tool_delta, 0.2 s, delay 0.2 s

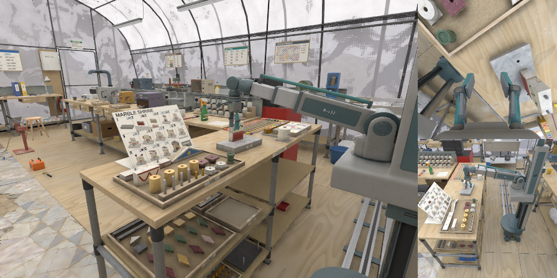R 136 262 1199, 0 100 0, -35 0 94, 54. Base. Camera 1294, 0 27 96, 100 0 0

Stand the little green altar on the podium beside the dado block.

R561402540500501530500 B500500500
